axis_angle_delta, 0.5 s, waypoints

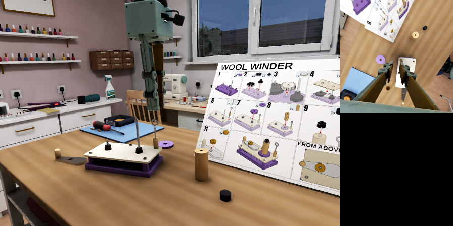R 702 36 172, 1 0 -100, -99 -17 -1, 25. Base. Camera 208 -296 270, 84 49 -22, 50 -87 -4

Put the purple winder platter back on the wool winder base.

position: 8.0 2.9 -8.7; rotation: 0.01 0.20 -0.98 2.4; gripper: 6.4
base: 0.0 0.0 0.0
